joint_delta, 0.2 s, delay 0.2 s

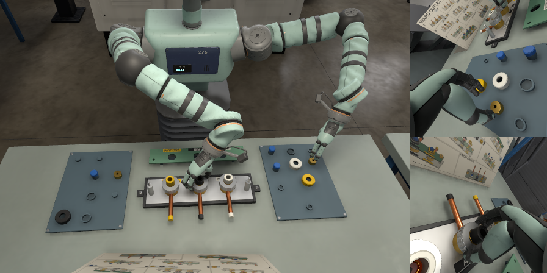R joints 122 18 -108 74 131 -110 172, 543 -1 52, -1 -1 -100, 49 -87 0, 44, tips 9 10 104, 21 67 106, 6 67 105. L joints 73 110 -74 115 127 -42 -11, 457 385 66, 0 -1 -100, -82 57 -1, 38, tips 13 -14 105, 20 -65 106, 6 -64 105. Torso joints 197. Base. Camera 988 -31 771, -65 7 -75, 7 100 2

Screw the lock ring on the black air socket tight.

R500497498492508497505504t500498500i500503500m500503500 Lt500500500m500500500 B500500500
